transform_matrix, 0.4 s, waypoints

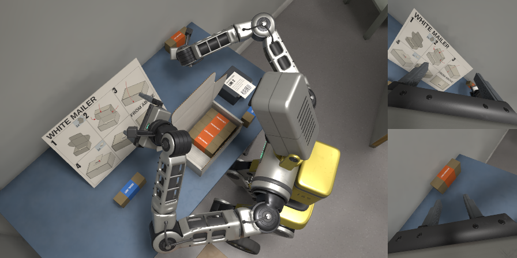R 557 -334 108, 33 -59 -74, -89 -46 -2, 52. L 509 120 372, 79 -34 -51, -5 -87 49, 110. Base. Camera 213 449 1217, 13 -39 -91, -92 -39 3
right matrix: 0.330 -0.886 0.326 0.557 -0.662 -0.464 -0.589 -0.334 0.673 -0.022 -0.740 0.108; gripper: 0.052
left matrix: 0.608 -0.055 0.792 0.509 0.361 -0.869 -0.338 0.120 0.707 0.492 -0.509 0.372; gripper: 0.110
base: 0.000 0.000 0.000

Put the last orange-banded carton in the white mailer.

right matrix: -0.041 -0.982 0.184 0.589 -0.764 -0.088 -0.639 -0.384 0.644 -0.166 -0.747 0.104; gripper: 0.053
left matrix: 0.608 -0.055 0.792 0.509 0.361 -0.869 -0.338 0.119 0.707 0.492 -0.509 0.371
